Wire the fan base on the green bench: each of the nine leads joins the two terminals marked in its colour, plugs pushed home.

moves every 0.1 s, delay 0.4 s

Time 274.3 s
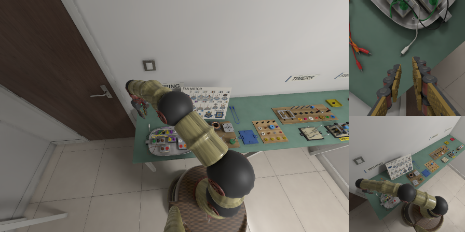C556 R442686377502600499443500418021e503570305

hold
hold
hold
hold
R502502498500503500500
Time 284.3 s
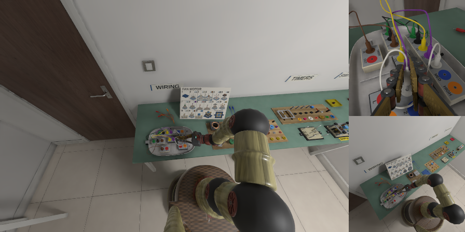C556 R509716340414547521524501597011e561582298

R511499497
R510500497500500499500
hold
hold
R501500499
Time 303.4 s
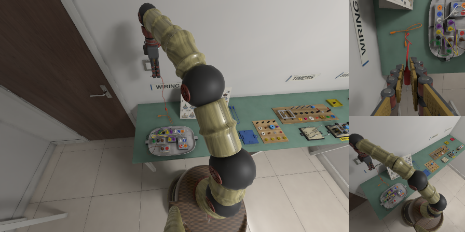C556 R473613403500600500511500401011e520551307

R536498476
R544499478
R556499480
R565498483
R570497485
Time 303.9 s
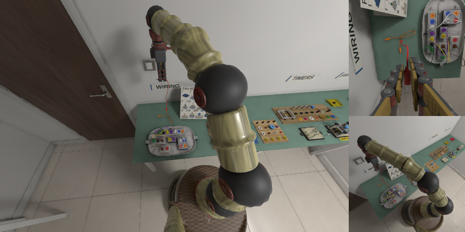C556 R484612393500600500511500401011e528544296

R568499486
R560505488
R551512490
R544527492
R539541493500501498500
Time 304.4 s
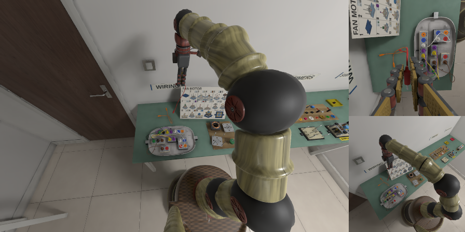C556 R513612385499600500511500401011e540538282

R535553493
R529559492500500497500
R515559484501500492500
R498556474502500486500
R482549463503500479500
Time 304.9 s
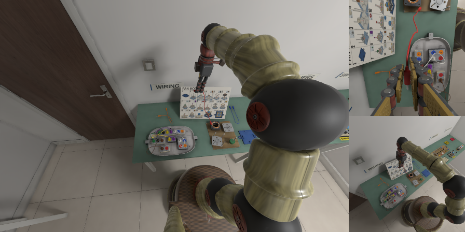C556 R538623380500600500510500401011e546537276

R473545456503500473500
R469543453503500471500
R470544453503500471500
R472545455502500472500
R474547455502501473500
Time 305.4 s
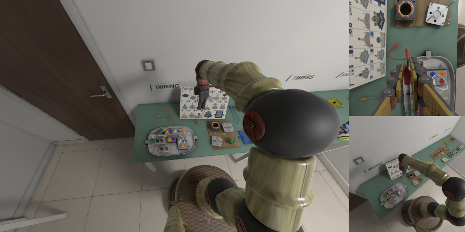C556 R543653370518598502510500401011e544541273

R474548456502501474500
R475548457502501475500
R479546462502501478500
R484544469502501483500
R492539480501501490500
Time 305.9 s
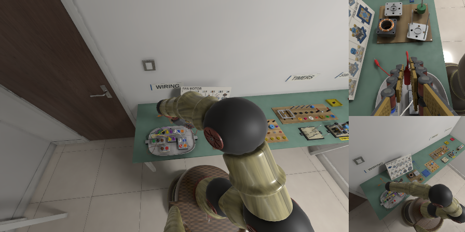C556 R528677346565576507511500401011e527550280

R498534490500501496500
R501525497
R501517499
R500508499
hold
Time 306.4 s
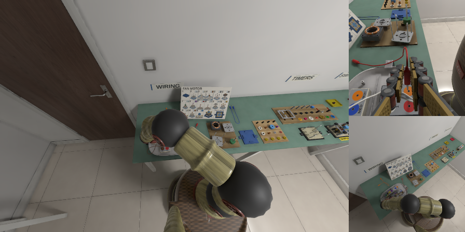C556 R519700329588547510511501401011e499575290

hold
hold
R496504502
R491509503
R493510502
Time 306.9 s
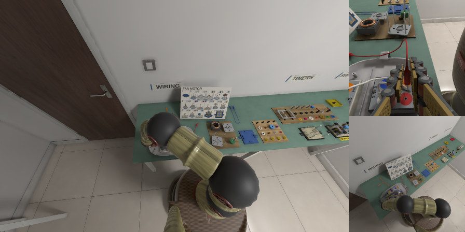C556 R519708328588546509510500401011e494582293

R500507501
R505505500
R505504499
R503503499
R501503499
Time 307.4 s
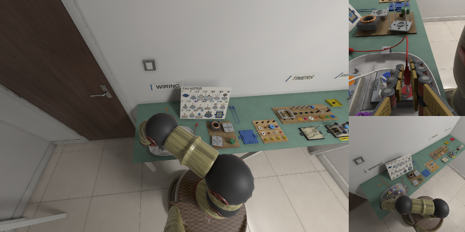C556 R516712330588547509510500401011e492585294

R499501500
R497500500
R494499499
R491498499
R490498499
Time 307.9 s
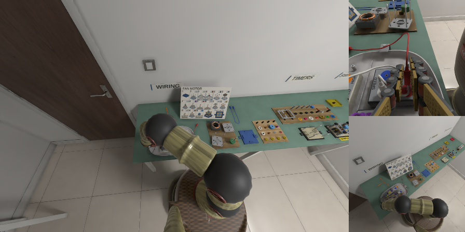C556 R517714330588547509510500401012e491587296

R491499499
R494500499
hold
hold
hold
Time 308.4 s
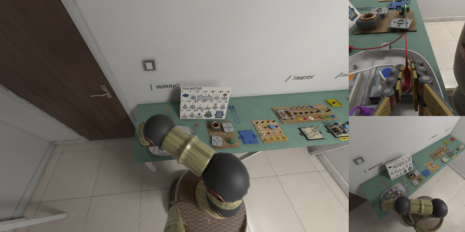C556 R514714330588546509510500401012e489587295

hold
R501493500
R502487500
R508484500500500501500
R514487500500500502500
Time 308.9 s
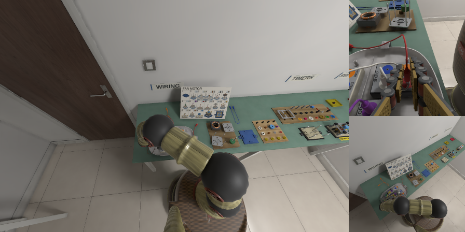C556 R513714330588546509510500401011e489587295

R515492500
R511497500500500501500
R506500499
hold
hold
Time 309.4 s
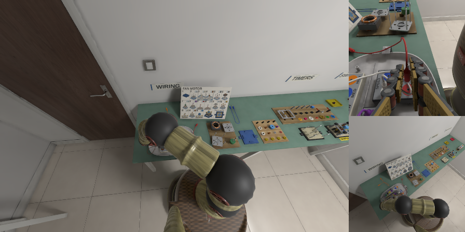C556 R516709330587548509510500401011e493582294

R501498499
R501497499
R500493499
R497489498
R490486497
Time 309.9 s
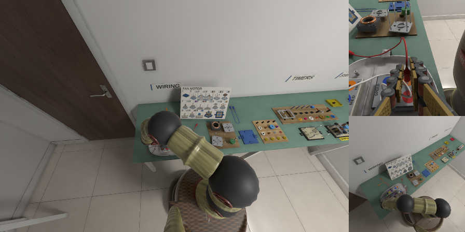C556 R518709330587548509510500401011e495581294

R484486495
R477491495
R474497494
R479505496
R486512497
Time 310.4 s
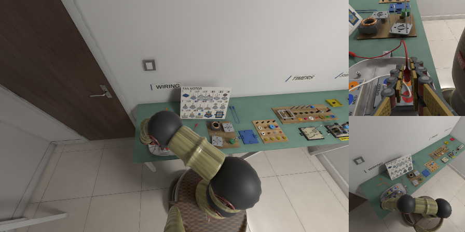C556 R516706329587549509510500401011e495579292

R495512498
R499509499
R501504499
hold
hold
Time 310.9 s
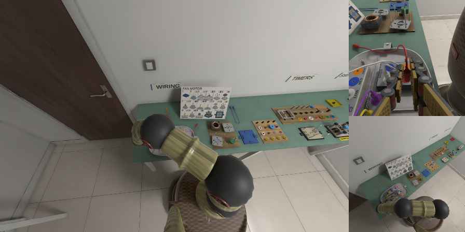C556 R505706328587548509510500401011e489582291

hold
hold
R504502500
R508506500
R512506501
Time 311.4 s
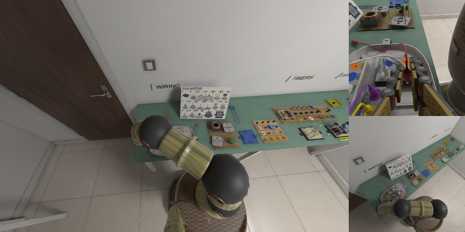C556 R505709327587548509510500401011e488584292

R515502502
R516499502
R516499501
R514499501
R511498501
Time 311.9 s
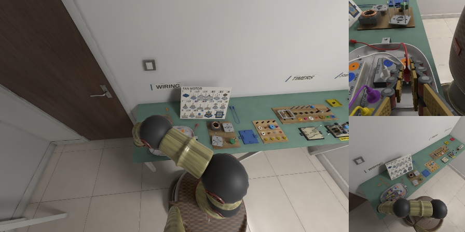C556 R507711328587548509510500401011e488585293

R506498501
hold
hold
hold
R498498498
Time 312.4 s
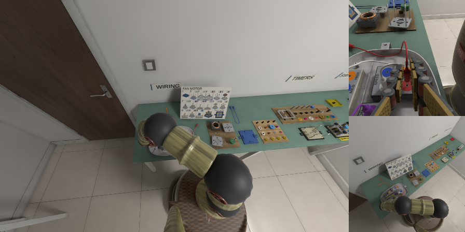C556 R514712329587548509510500401011e491584294

R496499498
R498501498
R502504499
R503504499
R502503499
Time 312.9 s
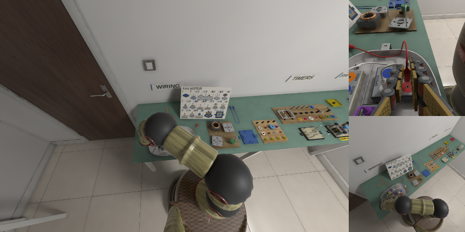C556 R514711329587548509510500401011e491584294

R500501499
R499501499
hold
R499500499
hold
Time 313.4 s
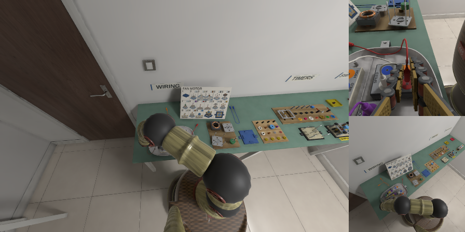C556 R513713329587548509510500401011e490585295

hold
R501500499500500501494
R501500499500500501494
R501500499500500501494
hold
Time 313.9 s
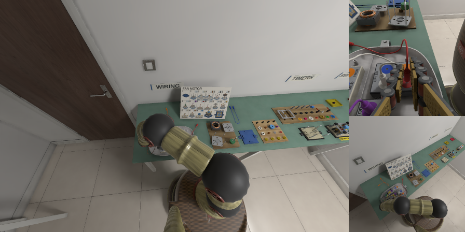C556 R513714329587548509510500401011e489586295

hold
hold
hold
hold
hold
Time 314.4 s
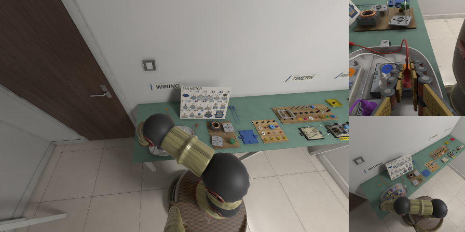C556 R513714329587548509510500401011e489586295

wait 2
R501503499
R501507499
R501510499
R501510499
R502509499
R502507499
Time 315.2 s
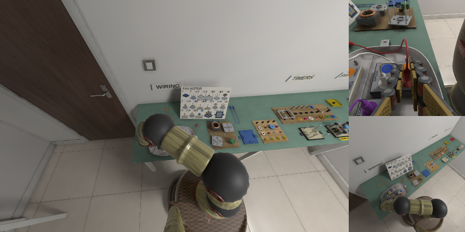C556 R513715329587548509510500401010e489586295

hold
hold
hold
R502503499
R502500499
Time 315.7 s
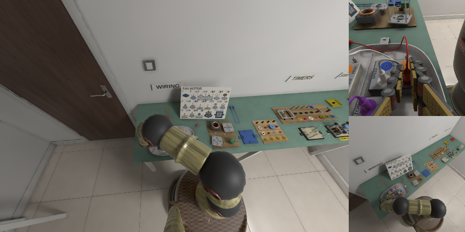C556 R513716330588547509510500401010e488589296

R502498499
R501497499
R501496499
hold
hold
